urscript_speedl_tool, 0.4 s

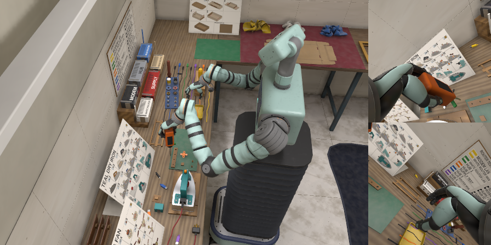R 40 1216 1301, 0 100 0, -98 0 19, 52, tips 12 7 105, 20 71 106, 5 71 105. L -95 1198 1014, 1 100 0, 98 -1 22, 36, tips 12 -11 105, 20 -59 105, 6 -60 105. Base. Camera 1487, -1 74 67, 100 1 0

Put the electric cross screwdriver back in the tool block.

speedl(in_tool([-0.001, -0.001, 0.000, 0.00, 0.00, 0.00]), a=5) # right
rq_move(92) # right
set_thumb([0.000, 0.000, 0.000]) # right
set_index([0.000, 0.000, 0.000]) # right
set_middle([0.000, 0.000, 0.000]) # right
speedl(in_tool([0.001, 0.001, 0.000, 0.00, 0.00, 0.00]), a=5) # left
rq_move(188) # left
set_thumb([0.000, 0.000, 0.000]) # left
set_index([0.000, 0.000, 0.000]) # left
set_middle([0.000, 0.000, 0.000]) # left
set_base([0.027, -0.287, -0.131])
